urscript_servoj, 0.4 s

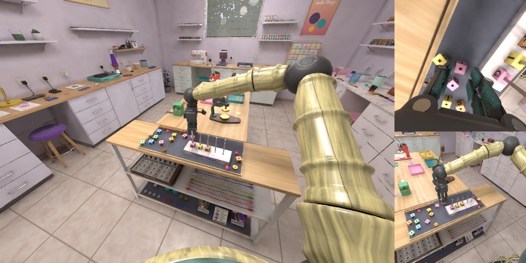R joints 120 28 51 90 -61 -69 -24, 819 -132 85, -1 0 -100, -94 33 1, 40. Torso joints 494. Base. Head -12 36. Camera 136 -19 578, 79 -17 -59, -21 -98 0
servoj([2.0955, 0.4924, 0.8820, 1.5739, -1.0698, -1.1980, -0.4134])
rq_move(163)
set_torso([0.494])
set_base([0.000, 0.000, 0.0000])
set_head([-0.2095, 0.6268])

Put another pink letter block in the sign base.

servoj([2.0932, 0.4919, 0.8761, 1.5801, -1.0773, -1.1857, -0.4079])
